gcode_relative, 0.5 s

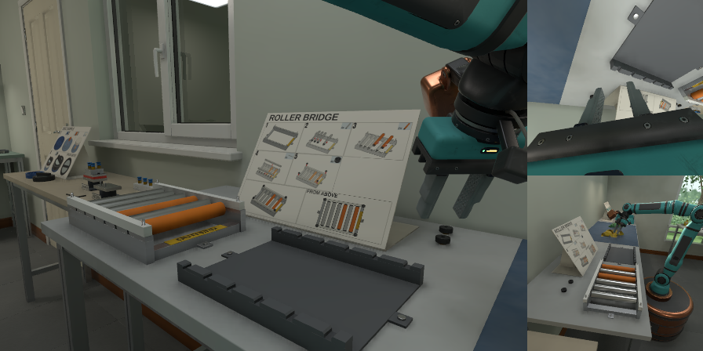R 496 -252 133, 46 21 -86, -41 91 1, 38. Camera 14 -207 248, 91 39 -16, 39 -92 -1

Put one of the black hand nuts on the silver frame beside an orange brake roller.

G91 G1 X115.2 Y-15.3 Z-26.6 A0.2 B-0.2 C-7.6 S38.4
